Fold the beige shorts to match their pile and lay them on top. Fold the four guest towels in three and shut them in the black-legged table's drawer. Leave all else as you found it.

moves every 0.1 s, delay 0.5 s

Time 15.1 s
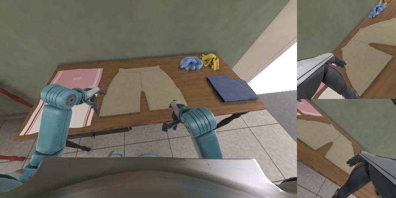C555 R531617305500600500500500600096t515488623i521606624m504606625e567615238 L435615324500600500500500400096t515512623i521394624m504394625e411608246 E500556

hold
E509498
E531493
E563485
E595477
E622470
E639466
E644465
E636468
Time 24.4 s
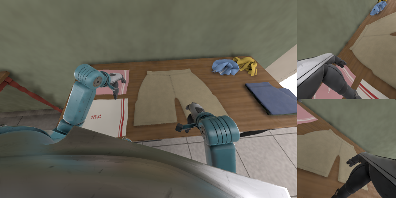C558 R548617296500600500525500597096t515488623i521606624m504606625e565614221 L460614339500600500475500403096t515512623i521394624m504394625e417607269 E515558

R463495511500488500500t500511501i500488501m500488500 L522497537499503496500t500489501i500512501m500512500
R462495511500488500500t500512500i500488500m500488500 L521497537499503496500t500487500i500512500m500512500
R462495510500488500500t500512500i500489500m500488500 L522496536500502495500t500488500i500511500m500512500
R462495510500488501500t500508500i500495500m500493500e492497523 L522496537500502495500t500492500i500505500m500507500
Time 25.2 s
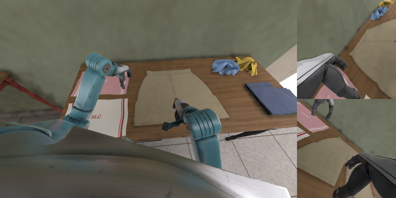C558 R530614301501600500505500600070t515504624i521588626m504590625e557614231 L470613356507600498471500404070t515496624i521412626m504410625e426604284 E515558

R462495510500488501500t500501500i500499500m500499500e502487535 L522497537500502495500t500499500i500501500m500501500
R462495510500488501500t500496500i500501500m500499500e501485534 L522497537500502495500t500504500i500499500m500501500
R462495510500488501500e499483534 L522497536500503495500e514475526
R462495510500488501500e498480534 L522497536500503496500e511471527
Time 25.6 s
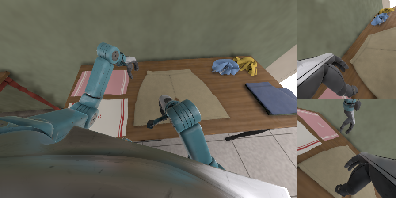C558 R514612305501600500488500599059t515511624i521584626m504585625e557611243 L480611372514599497468501405059t515489624i521416626m504415625e434599296 E515558

R462495511500488501500e496478533 L521498537500502496500e511466527
R465495510500489501500e495478529 L520497535500502495500e515465524
R478497506e497486518 L512498522
L505499508
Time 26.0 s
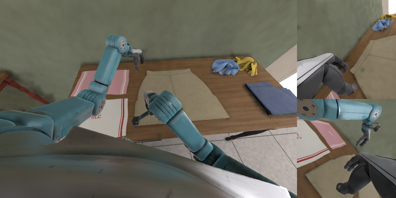C558 R498610309501600500471500596054t515513624i521582625m504582625e557604258 L489610387520598495464502407054t515487624i521418625m504418625e442590307 E515558

R499499500500499501500 L501500501
hold
hold
hold
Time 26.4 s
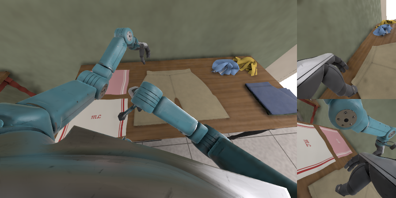C558 R484609313501600500458500591055t515512624i521582625m504582625e554596270 L497609400525597493461503408055t515488624i521418625m504418625e447577316 E515558

R500501500
R500504500e506499506 L500505500e499506500
R500511500e512500514 L500512500e500514500
R501518501e514504519 L500520500e500523501
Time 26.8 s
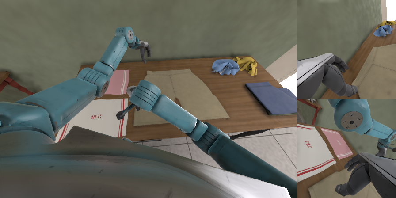C558 R484608313500600500457500590055t515512624i521582625m504582625e555596270 L497609401525597494461504408055t515488624i521418625m504418625e447576316 E515558

R500524501499500501500e514508519 L500525500e500528501
R500528500e514510517 L500529501e500530501
R500526500e510511515 L500526501e500528501
R500522500e507511514 L500522500e500527502
R500520500e505511514 L500520500e499526502
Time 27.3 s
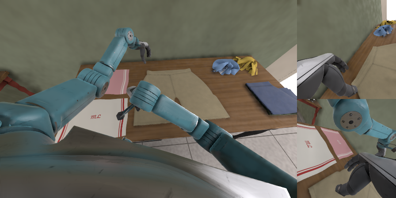C558 R484609312500600500457500590055t515512624i521582625m504582625e558594274 L497609400525597494461504408055t515488624i521418625m504418625e447579316 E515558

R500522500e506511514 L500523500e499527502
R500521500e505511514 L500522500e499527502
R500521500e504510514 L500521500e499527502
R500520500e504509515 L500520500e498526503
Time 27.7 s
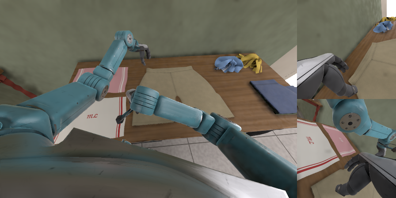C558 R483611309500600500457500590055t515512624i521582625m504582625e562589278 L496611397525597494461504408055t515488624i521418625m504418625e446582313 E515558

R500521500e504507517 L500520500e498527503
R500519500e504503519 L500518500e498527503
R500514500e503500520 L499513500e498526504
R500507500e501499514 L499506499e499516503
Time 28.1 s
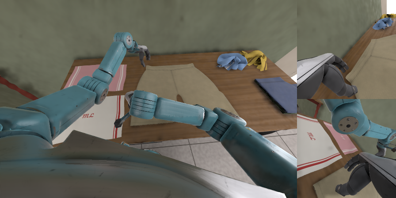C558 R482611306500600500457500590055t515512624i521582625m504582625e563585281 L495611394525597494461504408055t515488624i521418625m504418625e445584311 E515558

L500500500
hold
R500500499
hold
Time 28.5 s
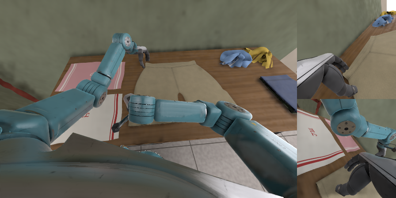C558 R481610303500600500457500590055t515512624i521582625m504582625e564577285 L494610391525597494461504408055t515488624i521418625m504418625e443586309 E515558

hold
R501512501501500499500 L501512499
R501523502 L501523498
R502529502 L501528498
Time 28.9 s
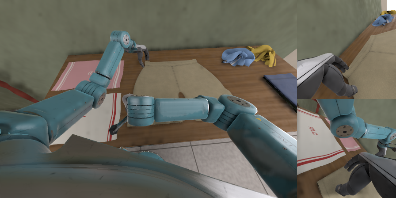C558 R481608302500600500457500590055t515512624i521582625m504582625e564574285 L494608390525597494461504408055t515488624i521418625m504418625e443585309 E515558

R502526501 L501525499e497506495
R501517501 L501516500e496503497
R500507500
R500501500 L500501500
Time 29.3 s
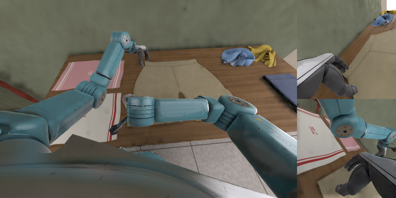C558 R481611302501600500457500590055t515512624i521582625m504582625e564576284 L494611389525597494461504408055t515488624i521418625m504418625e443586307 E515558

hold
hold
R500501500500501500500 L500501500
R500502500 L501502500
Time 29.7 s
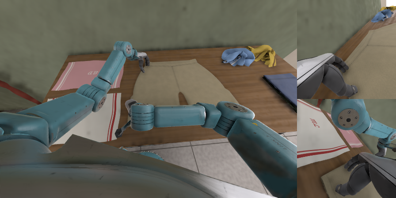C558 R482620302501600500457500590055t515512624i521582625m504582625e566579282 L494619389525597494461504408055t515488624i521418625m504418625e442588306 E515558

R500503500 L501503499
R500503500 L501503499
R500504500 L501504500
R500504500 L501504500
R500503500 L501504500
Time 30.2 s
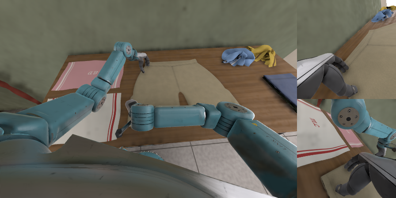C558 R482620302501600500458500591055t515512624i521582625m504582625e566580282 L494620389525597494461504408055t515488624i521418625m504418625e442588306 E515558

R500503500 L501504500
R500503500 L501503500
R500504500 L501503499
L501504499
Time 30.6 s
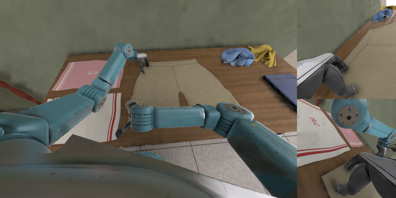C558 R482621302501600500458500591055t515512624i521582625m504582625e566580281 L495621389525597494461504408055t515488624i521418625m504418625e443588306 E515558

hold
L500504500500500500500t500501500
hold
hold
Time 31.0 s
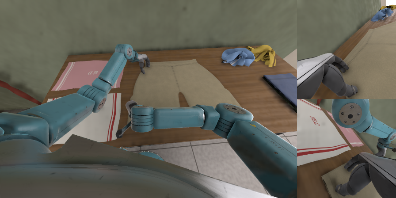C558 R482622302500600501458500591056t515512624i521582625m504582625e566581281 L495622389525597494461504408055t515488624i521418625m504418625e443588306 E515558

Ri500501500
hold
Lm500499501
Ri501501500
Rt500503500i500498500m500498500 Lt500497500i500503500m500502500
Rt500505500i500495500m500495500 Lt500495500i500505500m500505500
R501503500 Li500505500
Rt500505500i500495500m500495500 Lt500495500i500505500m500505500
Rt500505500i500495500m500495500 Lt500495500i500505500m500505500
Ri500495500m500495500 L500505500i500505500m500505500
Rt500504500i500495500m500495500 Lt500495500i500505500m500505500
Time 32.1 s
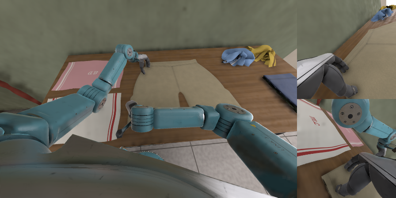C558 R482622303500600501458500591054t515512624i521581625m504581625e566581281 L495622389525597494461505408053t515488624i521420625m504419625e443588306 E515558

Rt500505500i500495500m500495500 Li500505500m500505500
Ri500494500m500495500 Lt499495500i500505500m500505500
Rt501505500i500494500m500495500 L499504499t499499500i500506500m500505500
Rt501505500i500494500m500495500 Li500506500m500505500
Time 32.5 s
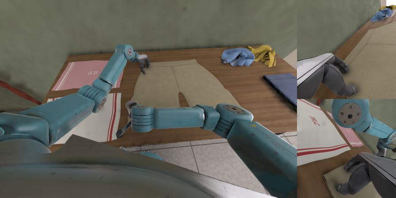C558 R482622303500600501458499591046t515515624i521576626m504576625e566581281 L496622389526597494461505408046t516487624i521427625m504424625e443589306 E515558

Rt501505500i501493499m500495500 L499505500i500506500m500505500
Rt500505500i501492499m500495500 Li500506500m500505500
R500503499t500505500m500495500 Li500506500m499505500
Rt500506500i500495500m500495500 Li500506500m499505500
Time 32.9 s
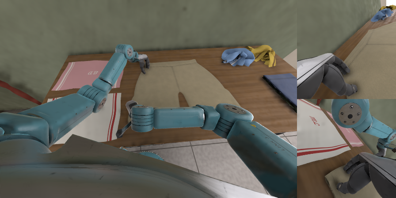C558 R482622303500600501458499591039t515518624i521573626m504571625e566581281 L496622389526597494461505408040t516486625i521433626m505428625e443589306 E515558

Rt500506500i500495500m500494500 Li500506500m500505500
Rt501506500i500495500m500494500 Li500506500m500505500
Rt501507500i500494500m500494500 Li500506500m500505500
Rt501507500i500494500m500493499 Li500507499m500505500
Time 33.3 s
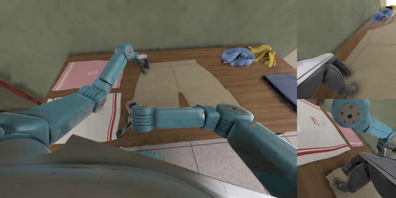C558 R482622303500600501458500591029t515522625i521566625m504566626e566581281 L496622389526596494461505408035t516487625i521440626m505433625e443589306 E515558

Rt500507500i500494500m500493499 Li500506498m500505500
Rt500507499i500493499m500493499 Lm500505500
Rt500507499i500492499m501493499 Lm500505500
Rt500507499i500493499m501493499 Lm500505500
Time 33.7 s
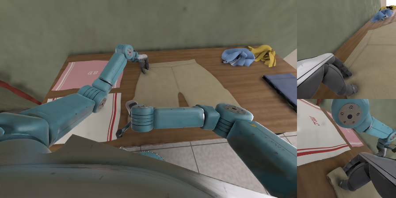C558 R482622303500600501458499591019t515527625i521561626m504561626e566581281 L496622389526596495461505408030t516487625i521447626m504438625e443589306 E515558

Rt500506500i500493499m500499499 Lm500504500
Rt500506500i499493499m500500499 Lm500504501
Rt500507499 Lm500504501
Rt501504499i499496499m500497499 Lt500493500m500499501
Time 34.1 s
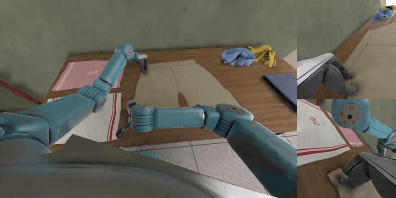C558 R482622303500600501458499591007t515533625i522555626m504556626e566581281 L496622389526596495461505408023t516488625i521457623m504443625e443589306 E515558

Rt502518493i499488495m500492497 L499505499t501477497i499505498m500503498
Rt504532486i497479490m501488495 Lt502464491i498513493m500508495
Rt506540478i496472485m501485492 Lt504457484i497519488m500512493
Lm501511495
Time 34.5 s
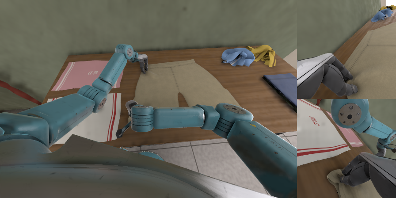C558 R482622303500600501458499591002t515536625i521551626m504556626e566581281 L496622389526596495461505408019t515487625i520457623m505448625e443589306 E515558

L499504500t503463484
Rm504489494 Lt503463484i497517489m501506498
Lt503462484m501507498
R501504500
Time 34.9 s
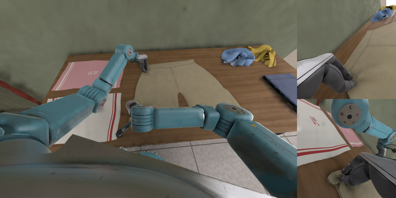C558 R482622303500600501458499591000t515538625i522551626m503553625e566581281 L496622389526597494461505408001t516474624i520460622m504455621e443589305 E515558

L500505500t503462483m500508496
hold
L499504500
Lt503462483
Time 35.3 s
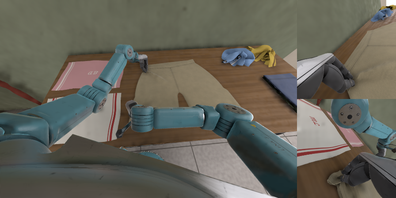C558 R482622303500600501458499591000t515539624i522551626m505552625e566581281 L496622389526596494461505408000t516472624i521458622m505458621e443589306 E515558

R500503499 L499505500
hold
hold
R500504499
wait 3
R500503499
hold
R500504499
hold
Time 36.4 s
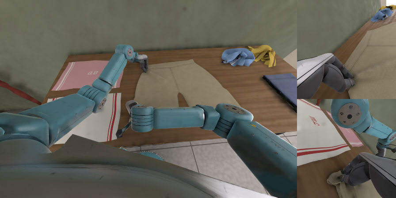C558 R482622303500600501458499591000t515539624i522551626m506552625e566581281 L496622389526596494461505408000t516472624i521458622m505459622e443589306 E515558

hold
R500503499
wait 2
R502498499 L500500500
R503492499499499500500 L501496501
R504487500 L502492501
R504485500 L503489501e497495503
R504486499 L503489500e495494504
R504486500499500501500 L502489501e495494505
R507482501 L505488501500499502500e500494505
R512478501499500502500 L507488501501498505500e505494505
R514475501500500503500 L508487500501497506500e508493504
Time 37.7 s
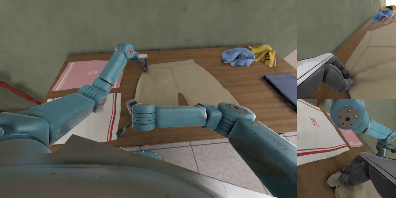C558 R483618302500600500457500590000t515539624i522551626m507552625e567579282 L496620389525597494461504408000t516472624i521458623m505459622e443588306 E515558

R514475501500500503500 L508487500501497506500
R513476501499500503500 L508487500501498506500
R514476501499500503500 L507487501501498506500e505490507
R514476501500500503500 L507487501501497506500e503488508
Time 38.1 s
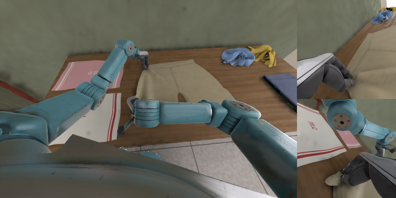C558 R486611303499600499457500590000t515539624i522551626m507552625e570576283 L498615389523597494462504407000t516472624i521458623m505459622e443585308 E515558

R514476501500500503500 L507487501501497506500e504488508
R513475501499500503500 L508487500501498506500e507489506
R514475501499500503500 L508488500501498506500
R514476501499500503500 L508487500501498506500
